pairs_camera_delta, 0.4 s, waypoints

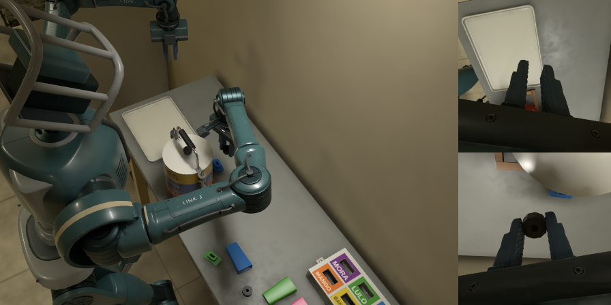R -4 -10 1325, -4 60 80, -72 -57 39, 27. L -186 -311 1437, -4 60 80, 99 -9 12, 16. Base. Camera 1214, 4 -60 -80

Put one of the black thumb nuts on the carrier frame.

R: position x=-28 y=-52 z=-13 rotation rx=+1.5 ry=-21.0 rz=-27.8 grip=-27 | L: position x=+0 y=+0 z=+0
